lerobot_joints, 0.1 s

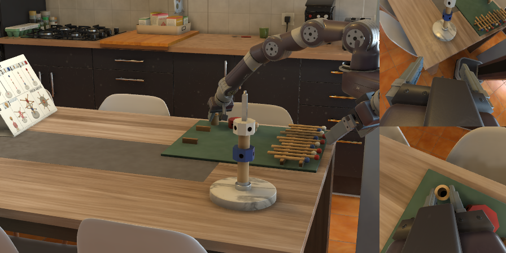R joints 65 89 12 35 108 -23 -81, 256 -808 783, -11 -66 -74, -98 17 0, 33. L joints 28 41 27 61 -136 -79 47, 515 258 1042, 8 -74 -67, -100 -9 -1, 94. Torso joints 761. Base. Camera 1432 1229 1445, -44 -85 -29, -89 46 -1
{"right_j1.pos": 65.0, "right_j2.pos": 89.5, "right_j3.pos": 11.5, "right_j4.pos": 35.1, "right_j5.pos": 107.6, "right_j6.pos": -23.5, "right_j7.pos": -81.5, "right_grip.pos": 35, "left_j1.pos": 28.3, "left_j2.pos": 40.5, "left_j3.pos": 26.7, "left_j4.pos": 61.5, "left_j5.pos": -135.6, "left_j6.pos": -78.5, "left_j7.pos": 46.7, "left_grip.pos": 100, "t1.pos": 761.2, "forward.pos": 0.0, "left.pos": 0.0, "turn_left.pos": 0.0}

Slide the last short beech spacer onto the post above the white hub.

{"right_j1.pos": 65.0, "right_j2.pos": 89.4, "right_j3.pos": 11.3, "right_j4.pos": 35.3, "right_j5.pos": 107.8, "right_j6.pos": -23.5, "right_j7.pos": -81.7, "right_grip.pos": 24, "left_j1.pos": 28.2, "left_j2.pos": 40.5, "left_j3.pos": 26.7, "left_j4.pos": 61.5, "left_j5.pos": -135.6, "left_j6.pos": -78.5, "left_j7.pos": 46.8, "left_grip.pos": 100, "t1.pos": 761.0, "forward.pos": 0.1, "left.pos": 0.1, "turn_left.pos": 0.0}
